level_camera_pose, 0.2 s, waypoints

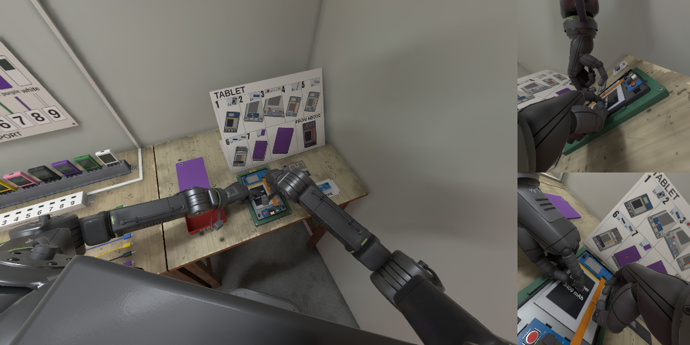R 42 605 363, -2 100 4, -36 -5 93, 3, tips 15 28 91, 15 51 92, 6 36 62, -8 34 56, -18 32 50. L -40 639 334, 30 93 20, -78 36 -52, 0, tips 27 -66 79, 24 -92 102, 5 -34 53, -8 -31 49, -19 -31 46. Base. Head 13 54. Camera 642, 0 81 58, 100 0 0
R511651341498600504464495593003t500500500i500500500m500500500r500500500l500500500 L490660334530593520422536448000t500500500i500500500m500500500r500500500l500500500 B500500500 E500500

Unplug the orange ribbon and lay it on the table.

R511652341498600504464495593003t500501500i500499500r500500499 L490662333527595518421533448000i498520504r500500501
